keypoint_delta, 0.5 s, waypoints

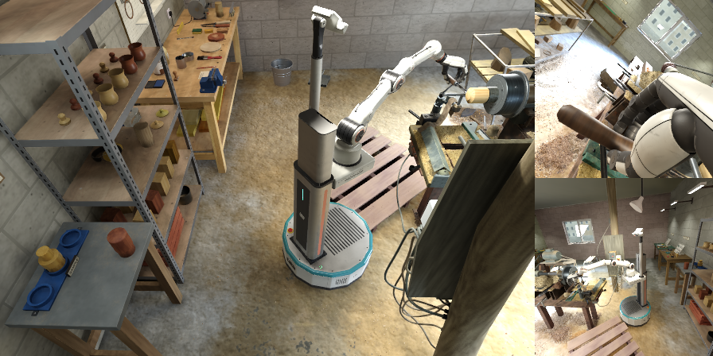R 1108 1117 1861, 29 95 -7, 96 -29 5, 26, tips 22 38 176, 30 86 178, 6 86 177, -18 82 172, -39 84 155. Base. Camera 1387, -4 72 69, 100 5 0

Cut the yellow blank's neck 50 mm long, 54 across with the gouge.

R500498495514496502486505501t500527492i499485495m500490496r501498499 B500500500
